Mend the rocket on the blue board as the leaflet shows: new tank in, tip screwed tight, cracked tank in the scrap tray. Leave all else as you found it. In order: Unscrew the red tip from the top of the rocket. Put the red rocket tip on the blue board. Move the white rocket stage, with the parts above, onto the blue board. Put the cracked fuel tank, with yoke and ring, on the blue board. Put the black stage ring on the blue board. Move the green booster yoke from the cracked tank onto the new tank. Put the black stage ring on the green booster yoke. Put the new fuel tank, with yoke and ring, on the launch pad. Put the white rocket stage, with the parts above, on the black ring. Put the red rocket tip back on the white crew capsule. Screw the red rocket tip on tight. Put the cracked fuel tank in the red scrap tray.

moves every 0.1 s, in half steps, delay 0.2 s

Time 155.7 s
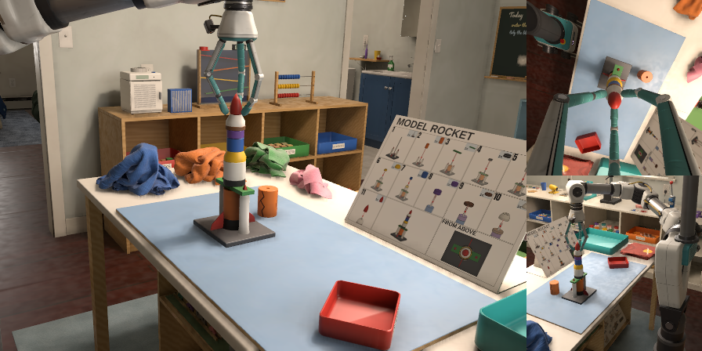C516 R486538522500600501588500547032t500477700i519511700m481511699e478475434

R498498501500422500500t500506500i495498500m504498500
Rm504498500
Rt500501500i499499500m501500500
Rt500506498i492495497m507496498
Rt500509496i488492495m511494496
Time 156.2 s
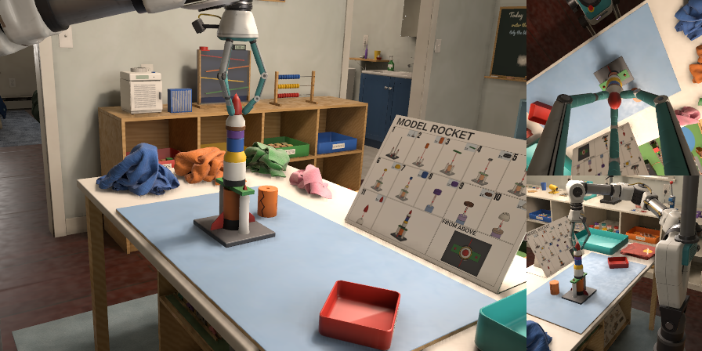C516 R486538522500600501545499589024t500482700i516510700m484509699e479477434

R496498500500506500500t500510496i487492495m511493495
R496498500500532500500t500511496i485490494m513492495
R496496500500562500500t500513496i483489493m515491494
R496496501500598500500e497490499
R496496501500624500500
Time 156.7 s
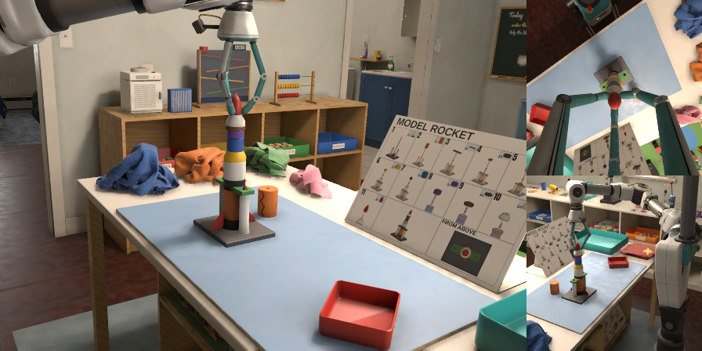C516 R486538522500600501551499586020t500484698i515509699m486509699e479477434

R496496501500642500500
R496496501500648500500
R498496501500650500500e497488497
R498496501500652500500t500515495i480488492m517489493
R498496501500652500500t500517494i478486490m520488491e495482498
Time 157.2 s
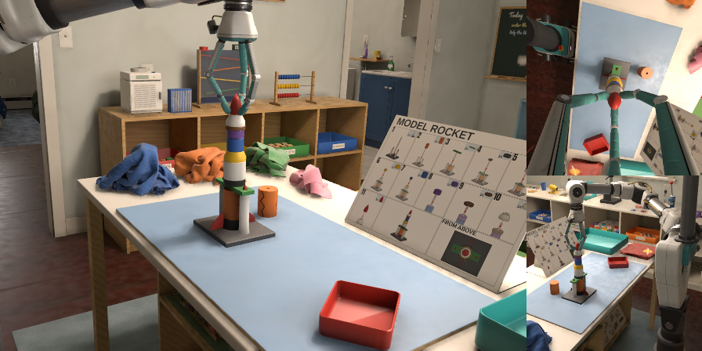C516 R486538522500600500599500517020t500484699i515509699m486509698e478475434

R498496501500652500500t500513496i483490493m514491494
R498496501500652500500t500515495i481488492m517489493
R498496501502652499500t500517494i479487491m520488492e494482496
R498496501502652499500t500519493i476485489m522487490
R498496501500652500500
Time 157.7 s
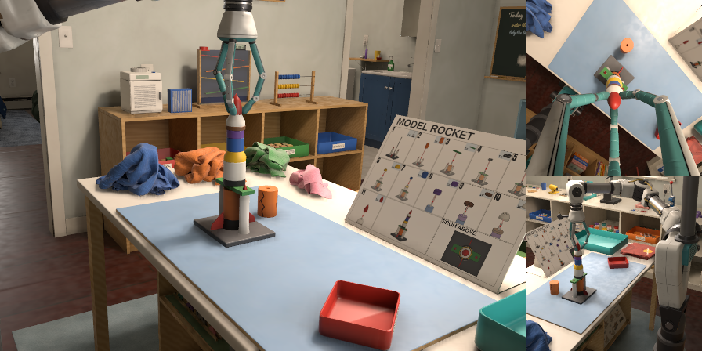C516 R486538522500600500564500424020t500483699i514509699m486508698e477471434

R498496501500652500500
R498496501500652500500e493480498
R497496499500652500500
R497496499500652500500
R497496499500652500500
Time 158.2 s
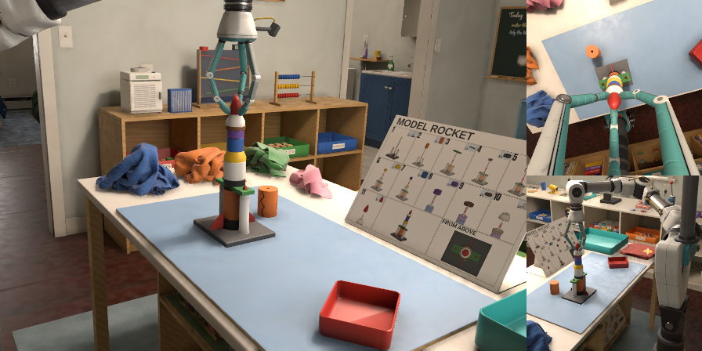C516 R486538522500600500467500406020t500484698i514509699m486508698e476468434

R497496499500652500500e493482498
R497496499500652500500
R497496499500652500500
R497496499500652500500e490476502
R497496499500652500500
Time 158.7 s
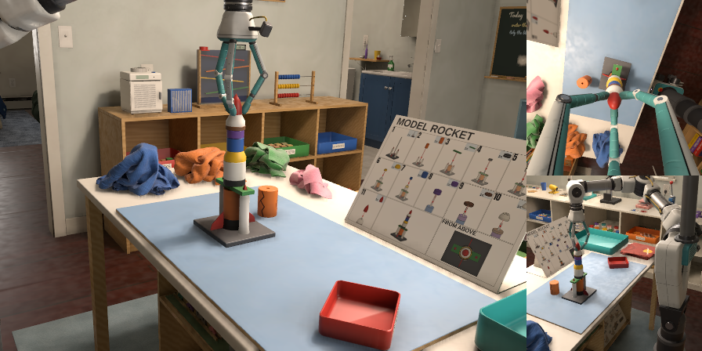C516 R486538523500600500402500481020t500484698i514509699m486508698e474464434

R497496499500652500500i477484490m523487490
R497496499500652500500
R497496499500652500500e487474501
R496496500500648500500
R496496500500634500500
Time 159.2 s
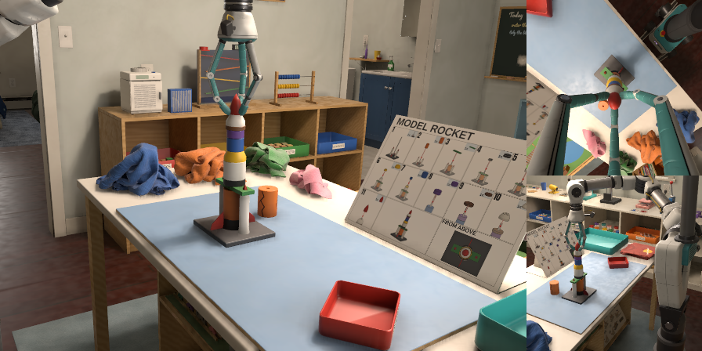C516 R486539522500600500434500575020t500484698i514509699m487509698e472459434

R496496500500614500500t500513496i482487492m517489493
R496496500500578500500t500505499i494496498m506496498
Rt500499500i500501500m499500500
Rt500499500i500501500m499500500
Rt500499500i501501500m498500500
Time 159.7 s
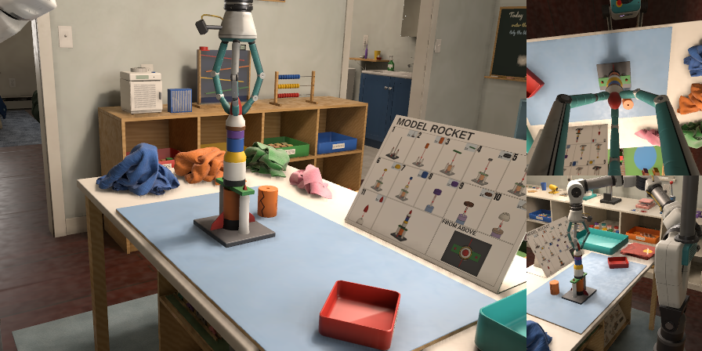C516 R486538522500600500507500600021t500483699i516509699m487510699e470454435

Rt500498500i501501500m498500500
Ri501501500
hold
Rt500499500i502501500m499501500
Rt500498500m498501500
hold
R498498501500494500500t500498501m498500501
R496498501500472500500
R496498500500442500500
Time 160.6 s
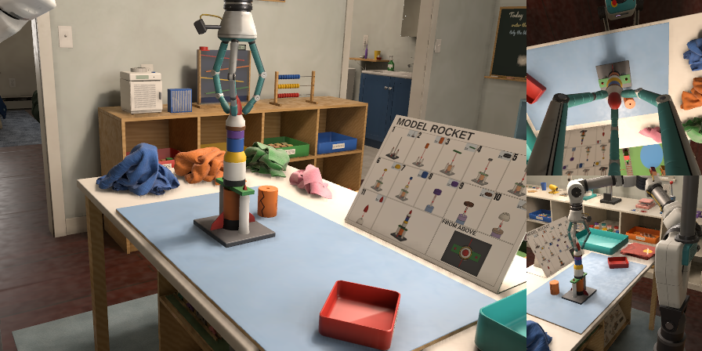C516 R486538522500600500511500599030t500479699i519511699m482511699e470454435

R496498500500408500500e510518492
R497498499500382500500
R498496501499368498500
R496496501501360497500
R498498501499358498500e512528493
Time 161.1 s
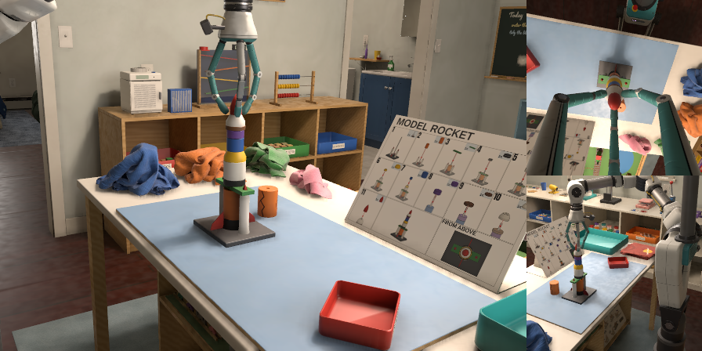C516 R486538522500600500470500595032t500477700i519511699m480511700e471456435

R497498499500358500500
R498498501500358500500
R496496501500358500500e509522496
R496498501499358498500
R496498501499358498500
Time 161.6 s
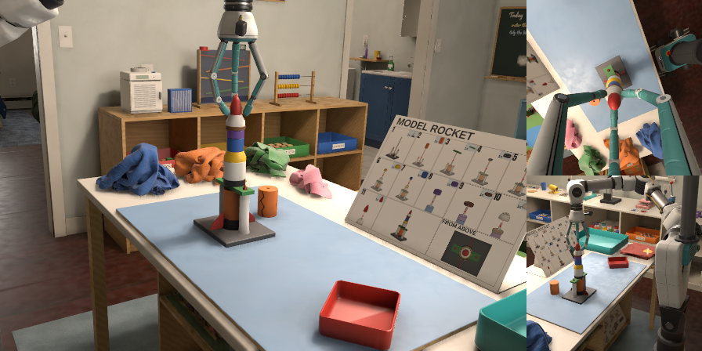C516 R486538522500600501404500530032t500477700i519511699m480511700e473461434

R496498501499356498500
R498498501500360500500
R498496501500372500500e507520497
R496498500500392500500t500503500i498498500m503498500
R496498500501426497500t500505500i496497500m505497500
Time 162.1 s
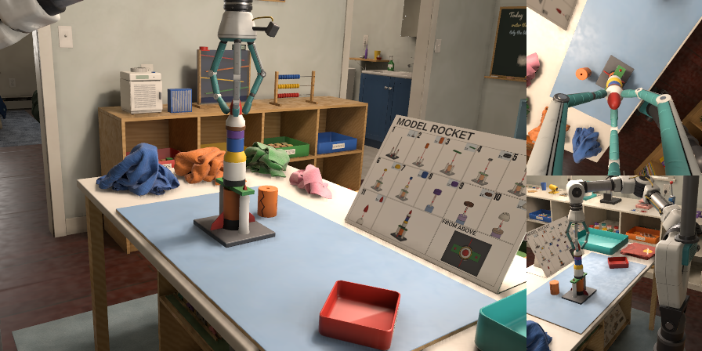C516 R486538522500600500422500437032t500477700i519511699m480511700e475465434

Rt500505500m505497500
Rt500501500i499500500m501499500
R498498501500496500500t500508497i492495497m510495496
Rt500514495i484491494m518490493
R498498501500506500500t500518493i479488491m523487490
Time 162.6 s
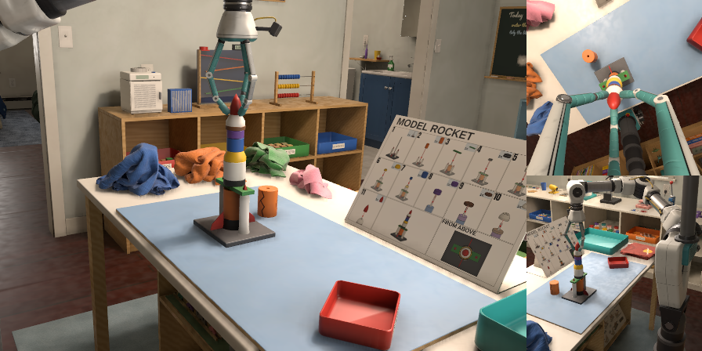C516 R486538522501600501461501408024t500481700i516509699m484509700e476467433

R496496500500528500500t500517494m523487490
R496496500500556500500t500513496i485490494m518490493
R496496500500588500500m518489493
R497496499500610500500i483492494m517488493e494484502
R497496499500624500500i483493494m516487493
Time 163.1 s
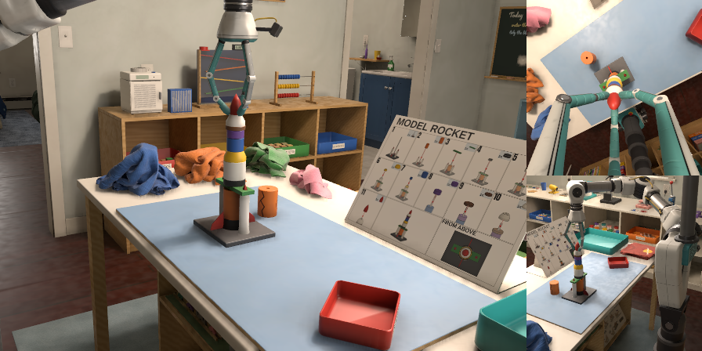C516 R486539522500600501451501413020t500483698i514507699m486509699e476467433

R497494499500630500500
R497494499500634500500t500514495i481493493m517486492
R498494501501634502500t500516495i478491492m520485491e492480501
R497494499500634500500t500518494i476490490m522483489
R497494499500632500500t500516495i478491492m519484491
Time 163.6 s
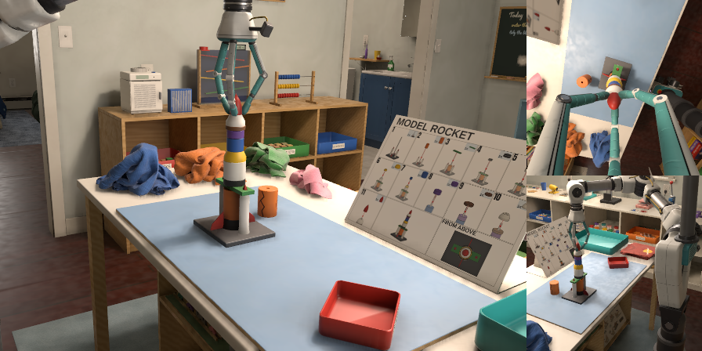C516 R486539522500600500403500476020t500483699i515507699m486509699e474464433

R497494499500620500500t500517494i476490490m522482489
R497494499500602500500t500518493i474490489m523481488
R497494499500570500500
Rt500518494m522480488
hold
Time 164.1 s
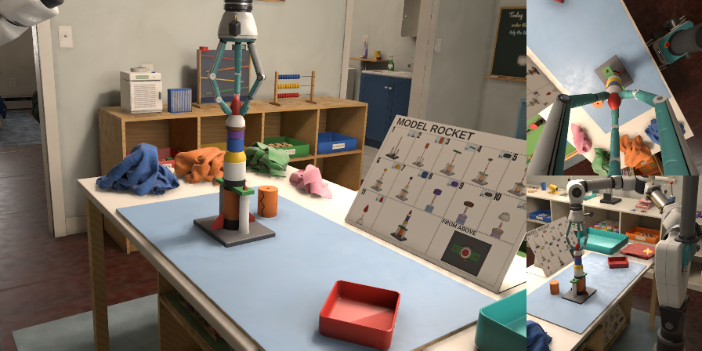C516 R486539522500600500418500557020t500484698i515507699m487510699e473460434

hold
Rt500517494i473491489m522478488
hold
R496494500500502500500
R496494500500512500500
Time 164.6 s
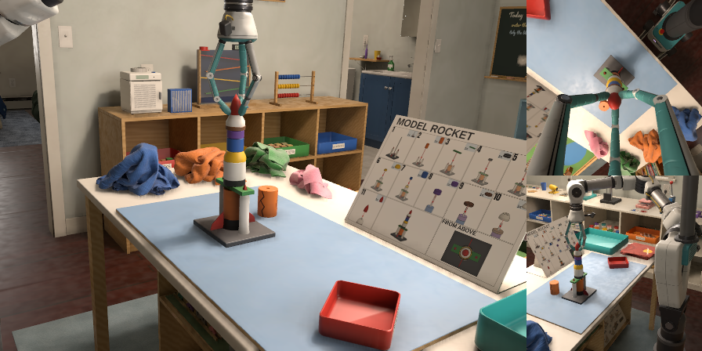C516 R486539522500600500429500570020t500484698i515507699m487510699e472459434

R497494499500526500500
R497494499500542500500e495490504
R496494500500552500500i473492489m521478488
R496494500500552500500
R497494499500546500500
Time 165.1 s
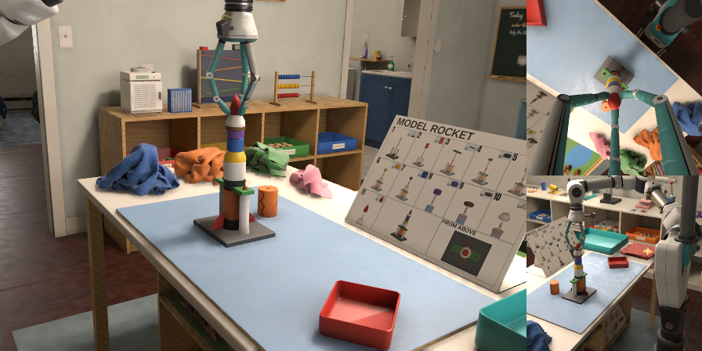C516 R486539522500600500437500578020t500484698i514508699m487510699e472458434

R498494501500532500500
hold
hold
Ri472492489m521477488
R496494500499502498500
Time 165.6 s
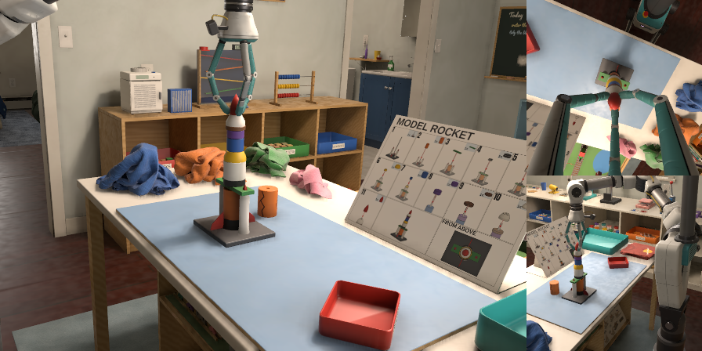C516 R486539522500600500460499592020t500484698i514508699m486510699e471457434

hold
hold
hold
Rt500513496i479494492m517484492
Rt500504499i493498498m505494498
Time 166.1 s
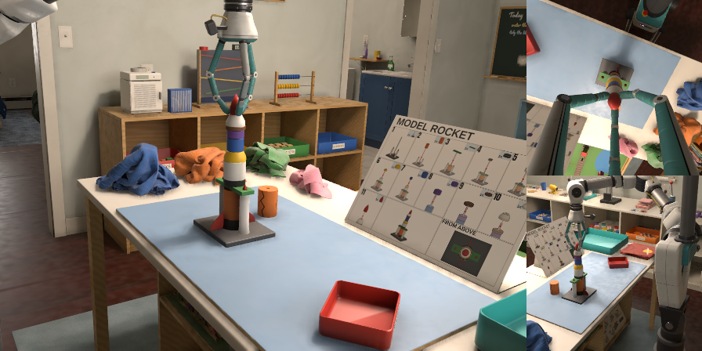C516 R486539522500600500462500592020t500484698i514508699m486509699e471456434

Rt500499500i501500500m499500500
Rt500499500i501501500m499500500
Rt500498500i501501500m499500500
Rt500498500i501501500m499500500
R498498501t500495500i504503500m495502500
Rt500495500i505503500m494502499
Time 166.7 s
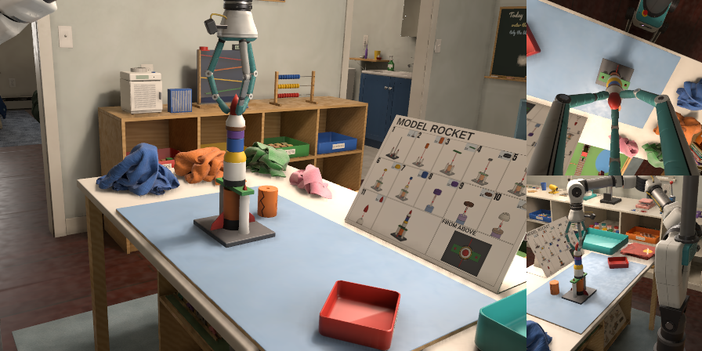C516 R486538522500600500462500592025t500482699i516509699m484511700e471456434

hold
Rt500498501m498500500
hold
hold
Rt500499500
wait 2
R496470501
R496442501i501501500m499500500
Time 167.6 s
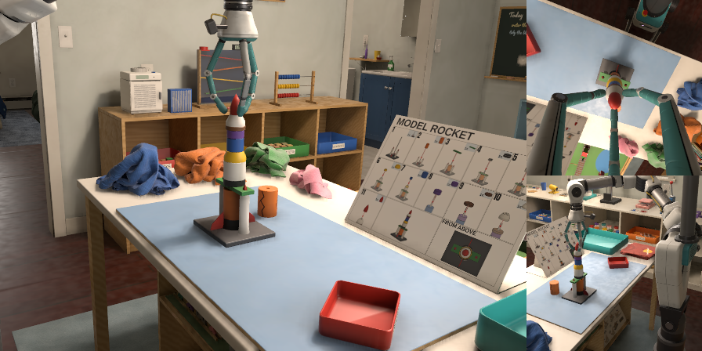C516 R486538522500600500462500592037t500475700i521512699m478513699e471456435

R500420506
R506420515t500498500i502501500m498501500
R521454539500500500500i502501500
R539496562t500497500i502501500m498501500
R552540581t500497500i503502500m497502500
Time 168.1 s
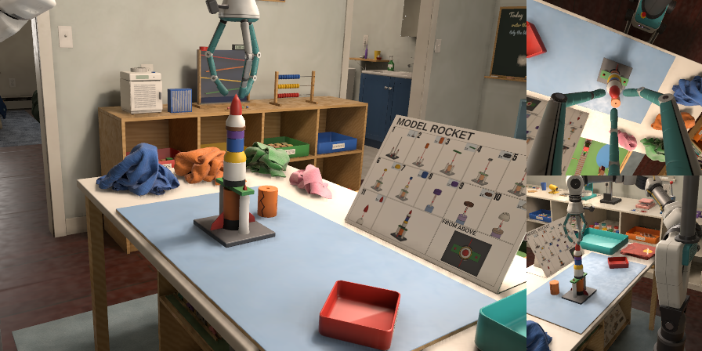C516 R487527523500600500462500592040t500473700i523513699m477513700e469453435

R560568591i502501500
R557590589t500496500i503502500m497502500
R553604583t500497500e509566593
R543616569t500496500i504502500m497502500
R537626559t500498500
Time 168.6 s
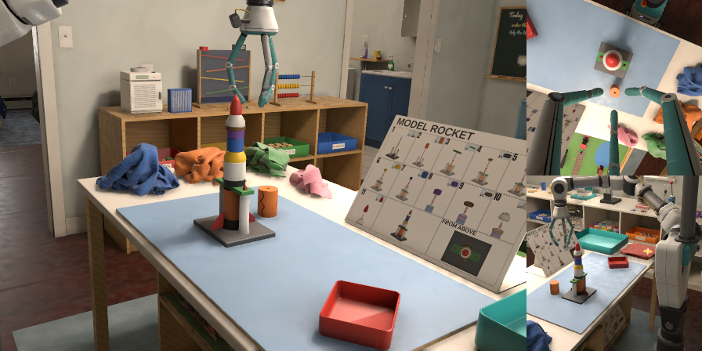C516 R498537539499600500462500593050t500468700i527516699m473516700e471459452

R528634545t500496500i504502500m496502500
R522640535
R514642525
R508640516
R504622509
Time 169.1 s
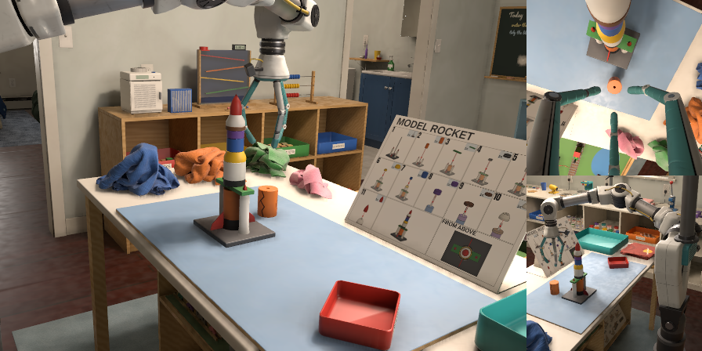C516 R505563550499600500462500592060t500463700i532518699m468518700e473474466

R500598504
R499562503
hold
hold
hold
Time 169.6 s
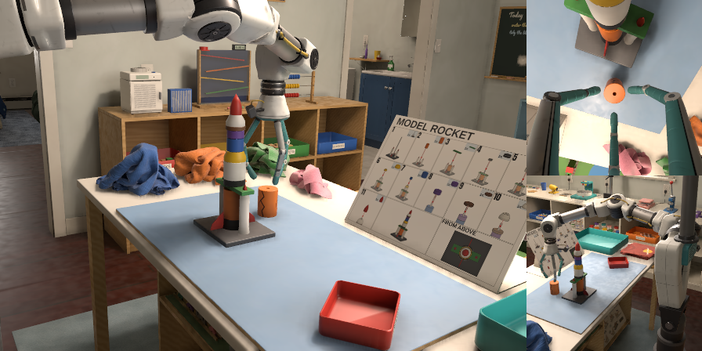C516 R506584551500600500462500593061t500463700i532518699m468518700e474487471

hold
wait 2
R496512500
R495526498
R495546498498500501500
R495554498
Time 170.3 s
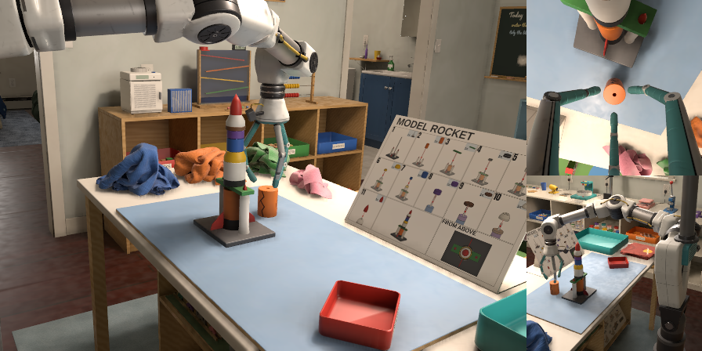C516 R506586551500600500462500592061t500463700i532518699m468518700e474488471

R496550500
R496538501
R496522500
hold
hold
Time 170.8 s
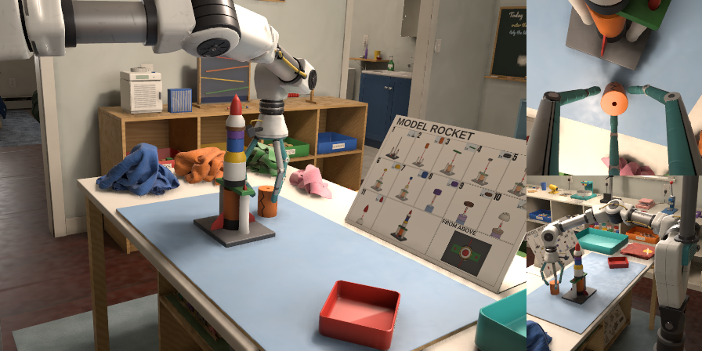C516 R506596551500600499462500592061t500463700i532518699m468518700e474494472

Rt500503500i498499500m503499500
R498498501t500509500i493496500m505498500
Rt500505500i496498500
Rt500505500i496498500m504497500
Rt500503500i496498500m504497500
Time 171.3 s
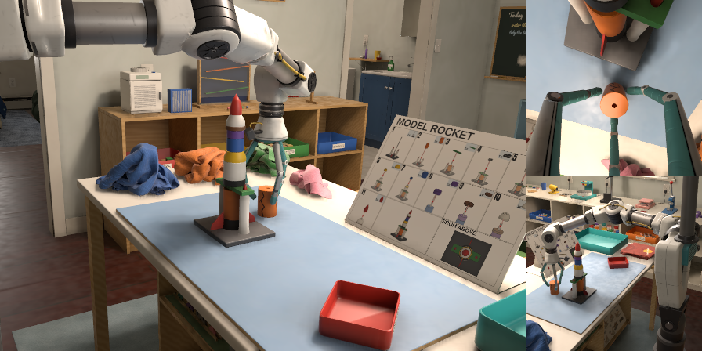C516 R506597551500600500462500592051t500469700i528516699m472517700e474494472

Rt500505499i495497499m505497499
Rt500509497i489494497m511494497
Rt500514496i483490495m517490495
Rm517489494
hold
hold
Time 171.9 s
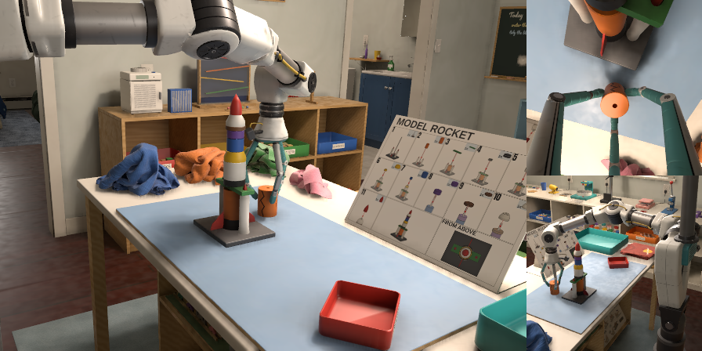C516 R506597551500600500462500592044t500472699i524515699m475515699e474494472

R507482491
R519468478
R547458450
R572460426
R593466407
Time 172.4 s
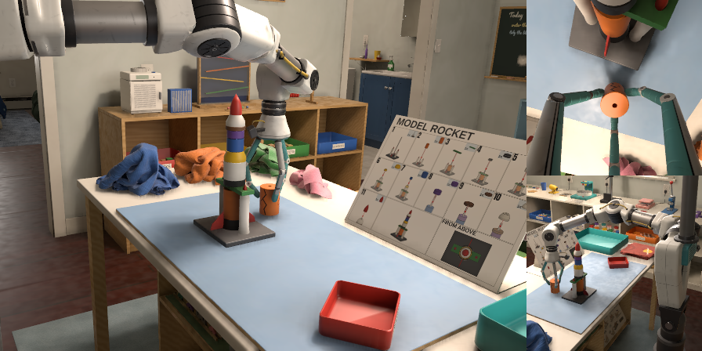C516 R508594549500600500462500592044t500472699i525514699m475515699e475494471

R603474399
R604478396
R603478395
R600480392
R594480387
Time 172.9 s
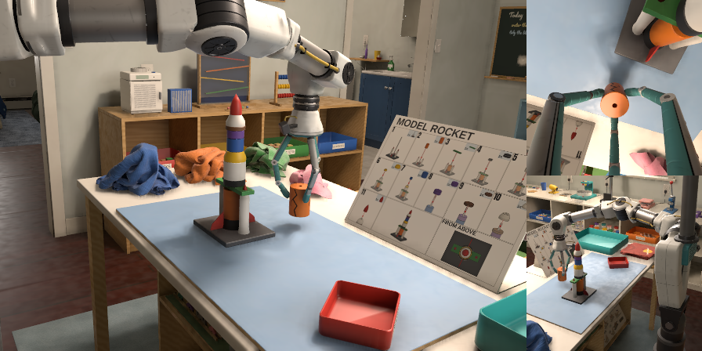C516 R527589531499600500462500592044t500472699i525514699m475515699e478492460

R587480379
R577478375499500498500
R565478366
R553476362
R537478355
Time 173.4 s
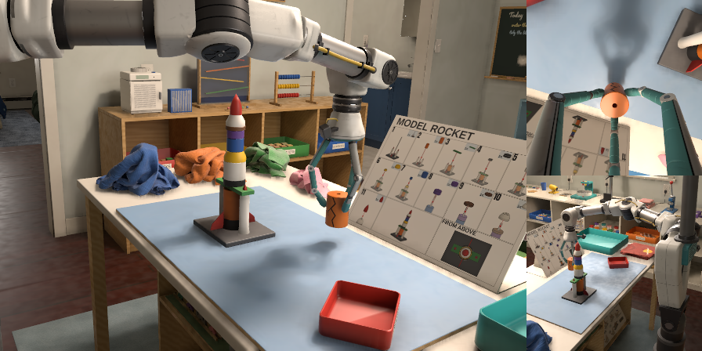C516 R545586507499600500462500592044t500472699i525514699m475515699e480494449

R523478352
R507480350
R495478352
R482480351498500501500
R475480354
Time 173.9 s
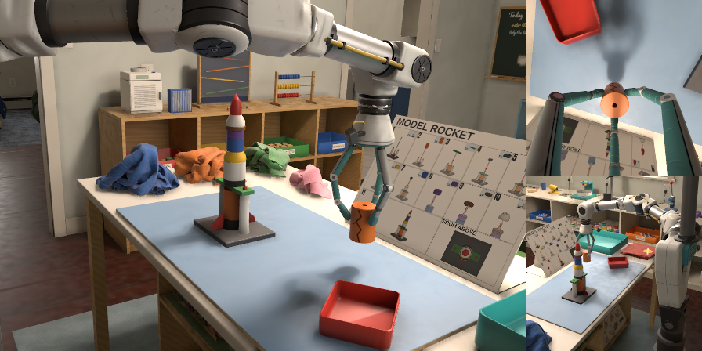C516 R552582478500600500462500593044t500472699i525514699m475515699e481491428

R468484354i483491495m516488495e465506374
R466488353e463512379
R466496353
R468504358
R471518385
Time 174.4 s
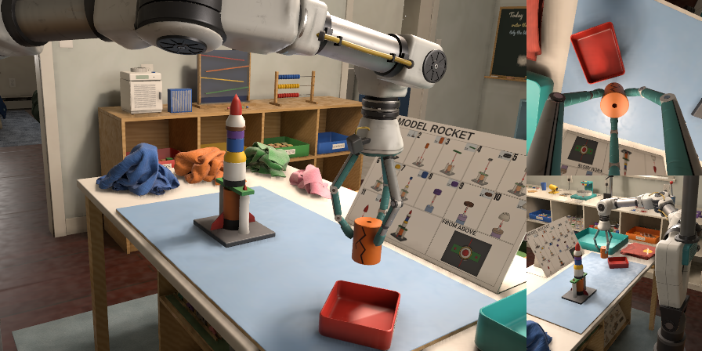C516 R547580449500600499462501593044t500472699i524515699m475515699e475489402

R477528417
R484524453
hold
hold
hold
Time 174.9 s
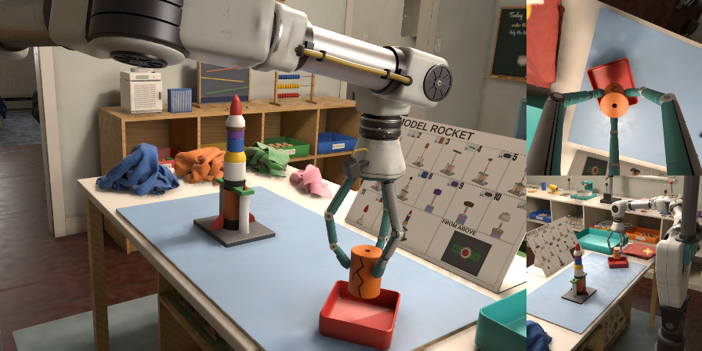C516 R543584430500600499462500592044t500472699i524515699m475514699e467492385

hold
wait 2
R497512497503500501500
R495528493
R495548493
R494554496i484490495m517490495
